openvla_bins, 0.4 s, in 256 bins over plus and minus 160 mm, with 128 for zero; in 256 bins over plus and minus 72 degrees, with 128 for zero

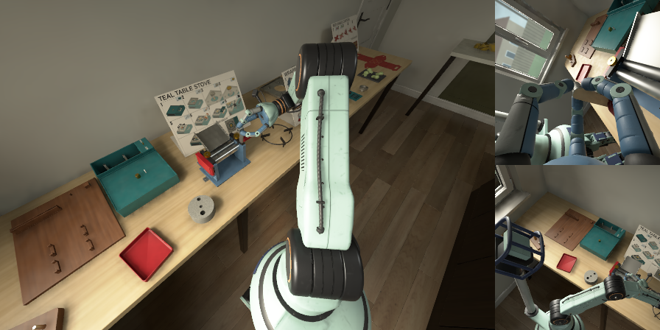R -24 -135 676, -85 50 -15, 15 50 85, 14, tips 0 -14 144, 14 7 145, -14 8 145. Base. Camera 700, 0 -63 -78

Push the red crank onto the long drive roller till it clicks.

128 128 128 128 128 128 0 128 129 128 128 128 128 128 128 128 124 96 128
